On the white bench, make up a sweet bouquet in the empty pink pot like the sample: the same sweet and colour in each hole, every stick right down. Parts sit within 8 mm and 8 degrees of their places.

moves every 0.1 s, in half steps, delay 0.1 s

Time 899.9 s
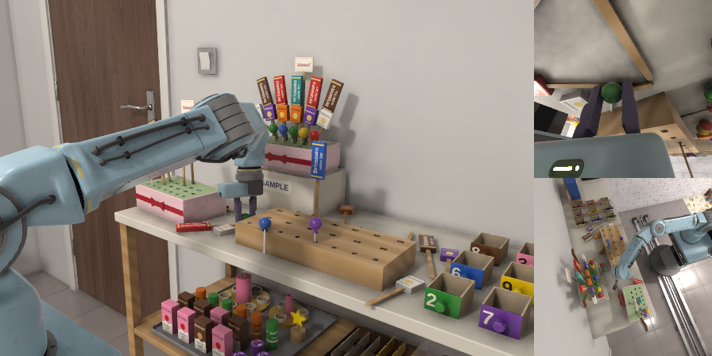C514 R490596516501599488589505546026e480528443

R500484500
R500470500
R500460500
R500454500
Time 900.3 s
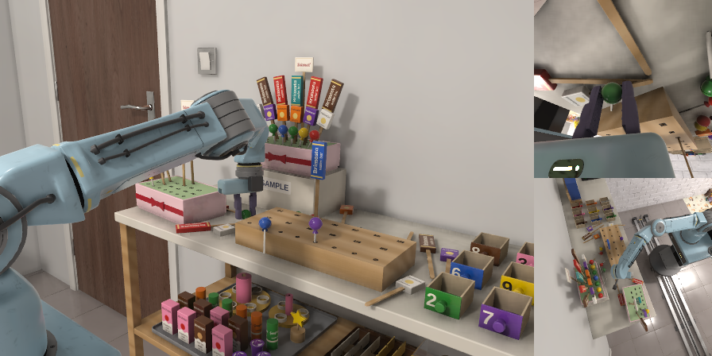C514 R490590516501599488589505546026e480525443

R500456500
R500472500
R500490500
hold
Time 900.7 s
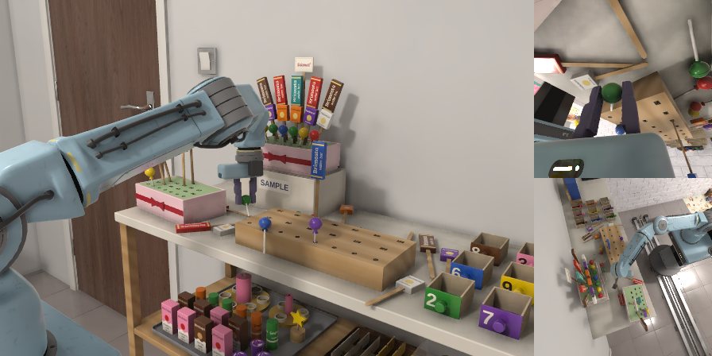C514 R490584516501599488589505546026e479522442

hold
R500472507510504492500
R495444514520510485500e510448471
R475430515532518481500
